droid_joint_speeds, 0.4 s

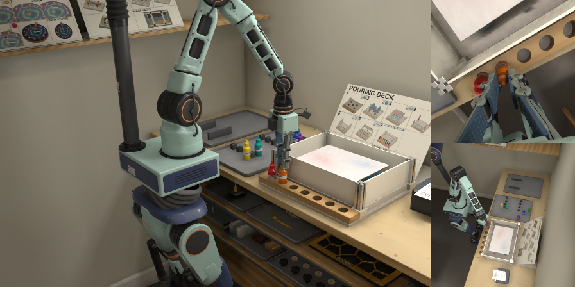R joints -7 20 -35 134 22 31 -32, 339 -143 970, 0 0 -100, -24 -97 0, 18. Torso joints 429. Base. Camera -726 -1227 1647, 55 75 -37, 80 -60 -4

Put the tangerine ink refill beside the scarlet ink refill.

[0.06, 0.06, 0.07, 0.01, 0.08, -0.07, -0.07, 0.93, 0.000, 0.000, 0.000, 0.000]
